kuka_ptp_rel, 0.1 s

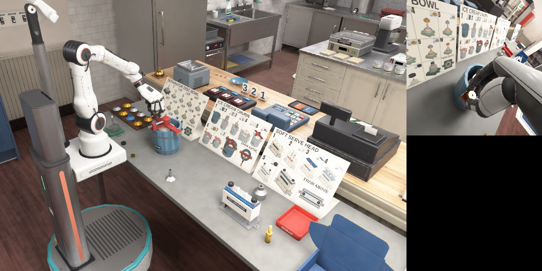R joints -20 -8 133 -63 71 90, 465 9 196, 1 0 -100, 42 -91 0, 16, tips 21 47 176, 35 84 178, 9 84 177, -14 57 88, -30 56 79. Torso joints 510. Base. Camera -546 -1427 1133, 60 60 -53, 73 -69 4

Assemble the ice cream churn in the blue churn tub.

PTP_REL {A1 0.53, A2 4.46, A3 -4.90, A4 1.15, A5 8.03, A6 4.96}
GRIP(0.1)
SET_thumb({thumb_x 0.0, thumb_y 1.2, thumb_z -0.4})
SET_ring({ring_x 0.0, ring_y 0.5, ring_z -1.4})
SET_little({little_x -0.8, little_y 0.6, little_z -1.7})
